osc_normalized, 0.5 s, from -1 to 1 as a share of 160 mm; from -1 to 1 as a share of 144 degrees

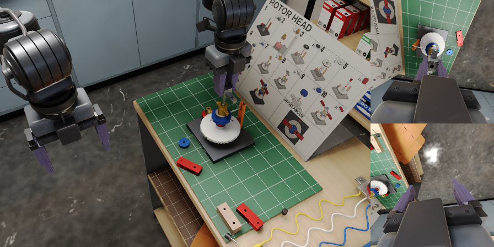R 313 -168 1127, 0 0 -100, 0 -100 0, 94. L 233 210 1054, 0 0 -100, 0 -100 0, 24. Base. Camera 728 -167 1619, -58 31 -75, 48 88 0

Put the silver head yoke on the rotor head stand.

[0.000, 0.000, 0.000, 0.000, 0.000, 0.000, -1.00, -0.001, 0.000, -0.076, 0.000, 0.000, 0.000, 1.00, 0.000, 0.000, 0.000]
